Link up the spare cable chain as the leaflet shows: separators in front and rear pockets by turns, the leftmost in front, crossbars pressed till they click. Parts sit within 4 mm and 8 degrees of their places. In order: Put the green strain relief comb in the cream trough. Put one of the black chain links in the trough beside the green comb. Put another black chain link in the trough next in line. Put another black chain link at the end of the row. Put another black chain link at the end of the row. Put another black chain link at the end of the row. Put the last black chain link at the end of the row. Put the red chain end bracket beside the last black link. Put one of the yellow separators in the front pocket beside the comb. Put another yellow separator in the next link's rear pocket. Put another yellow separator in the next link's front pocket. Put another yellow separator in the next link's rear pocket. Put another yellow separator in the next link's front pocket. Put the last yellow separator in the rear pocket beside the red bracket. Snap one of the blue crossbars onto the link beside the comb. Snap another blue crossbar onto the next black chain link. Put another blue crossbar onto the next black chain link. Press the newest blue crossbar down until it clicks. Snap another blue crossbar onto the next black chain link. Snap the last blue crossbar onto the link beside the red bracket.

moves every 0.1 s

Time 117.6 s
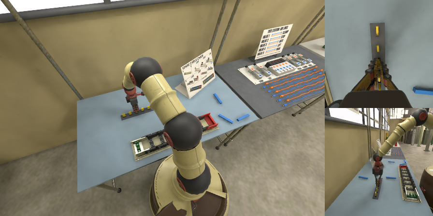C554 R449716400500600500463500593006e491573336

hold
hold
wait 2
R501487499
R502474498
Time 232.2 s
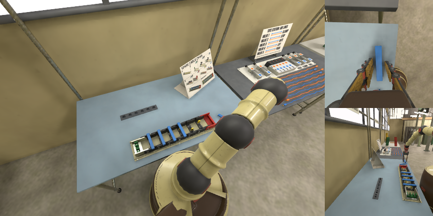C554 R666723390500600500543500410038e603592332

hold
hold
hold
hold
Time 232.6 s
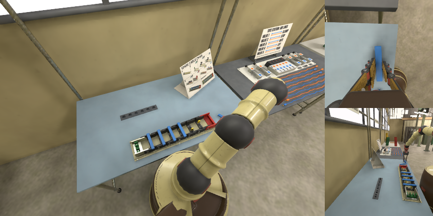C554 R666723390500600500543500410020e603592332

hold
hold
hold
hold
R499487499
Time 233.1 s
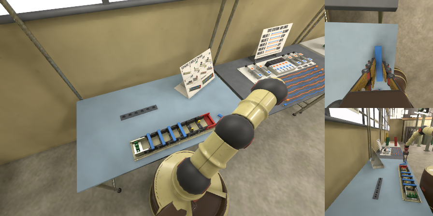C554 R666723390499600500543500410019e603592332

R497474499501499499500
R489459497501495499500
R477454493500490500500
R459460489499485501500
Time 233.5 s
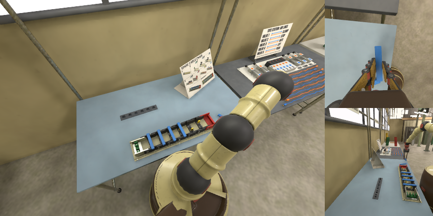C554 R660708388501600501551500414019e597581328

R444472485499480501500
R434486483499476501500
R432492483500473501500
R431497483499471501500
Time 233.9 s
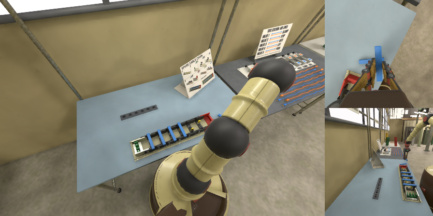C554 R638703383501600501573500432019e583566323

R432498483499469501500
R432498483499468501500
R432498482500468501500
R432498482500468501500
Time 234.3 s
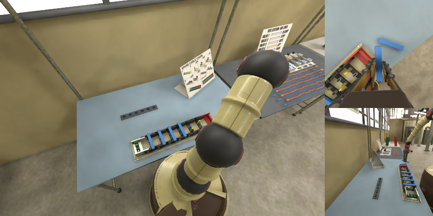C554 R608702376501600501597499474019e569556318

R432498482500469501500
R432498483499470501500
R432498483499471502500
R433499483499474502500
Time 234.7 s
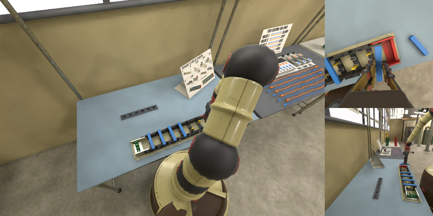C554 R581702369501600500599499515019e555550312

R435500484500478501500
R443502485500483501500
R453505487500487502500
R469509492500493502500
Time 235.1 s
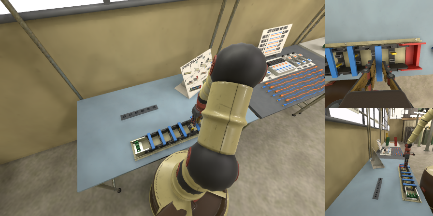C554 R562703365501600500594499535019e545547308

R483511496
R493509497
hold
hold
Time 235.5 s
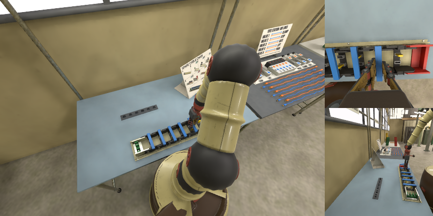C554 R557707363500600500593500537019e544549310

hold
R499498499500499500500
hold
hold
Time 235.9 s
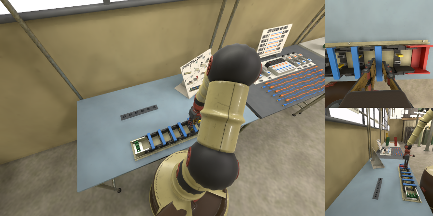C554 R557707363500600500593500538019e544548310

hold
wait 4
R500500498499501499500
R500502498
R499504498
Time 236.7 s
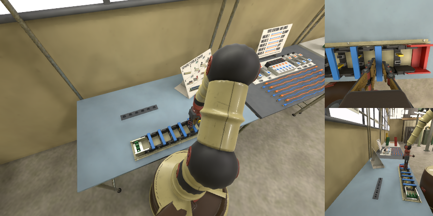C554 R557708363501600499593500537019e544549311

R499504499
R500504498
R500504498
R500505498
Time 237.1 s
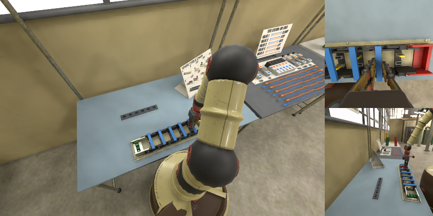C554 R557710363501600499593500537019e544550313

R500505499
R500505499
R500504499
R500505499
